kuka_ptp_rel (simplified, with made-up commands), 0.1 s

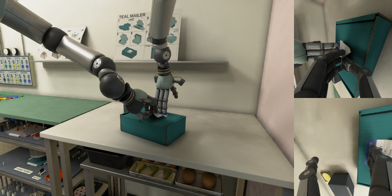R joints 91 5 -127 56 -49 5 -29, 720 -96 117, 30 -1 -95, -95 4 -30, 126, tips 0 -75 145, 23 75 146, 0 75 146, -23 74 147. L joints 64 5 -108 90 -27 -81 134, 566 -93 112, 84 -4 -54, -54 2 -84, 0, tips 0 5 144, 23 -4 145, 0 -9 147, -23 -2 145. Torso joints 898. Base. Camera 0 -472 315, 80 56 -21, 57 -82 0

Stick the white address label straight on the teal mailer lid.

R: PTP_REL {A1 -0.05, A2 -0.05, A3 0.00, A4 -0.10, A5 0.01, A6 0.03, A7 -0.03}
R: GRIP(125.9)
L: PTP_REL {A1 -0.02, A2 0.02, A3 0.30, A4 -0.02, A5 -0.11, A6 0.02, A7 -0.19}
L: GRIP(0.1)
L: SET_thumb({thumb_x 0.0, thumb_y 1.3, thumb_z -0.8})
L: SET_middle({middle_x 0.0, middle_y -3.9, middle_z 1.0})
